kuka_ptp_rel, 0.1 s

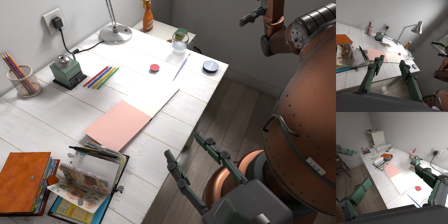R joints -22 38 96 141 -67 88 -16, 268 -418 347, 90 22 -38, 29 -95 14, 138. L joints 49 43 -18 111 -82 64 -13, 527 -14 294, 13 -92 -36, -94 -23 25, 55. Torso joints 282. Camera 638 137 640, -23 -57 -79, -95 29 7

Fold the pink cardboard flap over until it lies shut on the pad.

L: PTP_REL {A1 0.13, A2 0.10, A3 -1.13, A4 1.01, A5 -2.90, A6 -1.18, A7 5.94}
L: GRIP(30.0)
